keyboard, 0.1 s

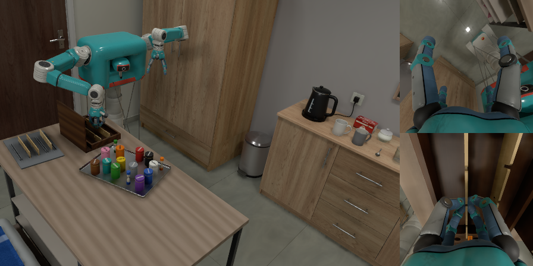R -469 1023 1663, 0 100 -1, -100 0 -7, 2, tips 0 -8 122, 8 0 122, 0 8 122, -8 0 122. L -176 763 1975, 0 100 0, -67 0 -74, 126, tips 0 73 123, 73 0 123, 0 -73 123, -73 0 123. Base. Camera 1071, 6 51 86, 99 -12 0

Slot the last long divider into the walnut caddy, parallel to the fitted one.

R> f2 x2
